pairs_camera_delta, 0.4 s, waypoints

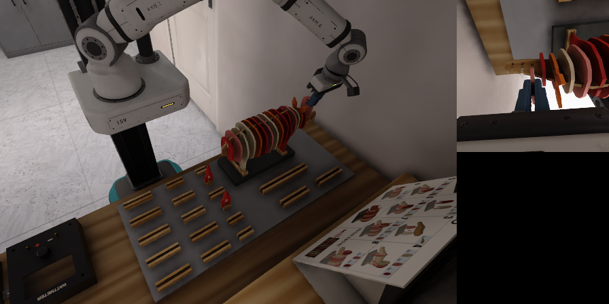R 287 -169 867, -17 48 86, -84 38 -38, 5. Base. Camera 1495, 3 -67 -74

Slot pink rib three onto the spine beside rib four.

position x=-1 y=+23 z=+26 rotation rx=+0.0 ry=+0.1 rz=+0.0 grip=-5 | base forward=+0 left=+0 turn_left=+0.0
